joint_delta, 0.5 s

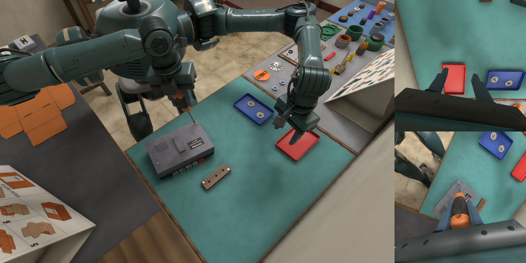R joints 121 18 -89 104 -60 84 -62, 343 23 213, 2 15 -99, 51 85 14, 31. L joints 105 50 -98 88 -81 94 -48, 508 286 111, 0 0 -100, -100 -8 0, 55. Torso joints 266. Base. Camera 756 -77 676, -53 18 -83, 39 92 -5

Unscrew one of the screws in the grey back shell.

R522507481511516483593469 L501500500500500501500500 T499 B500500500
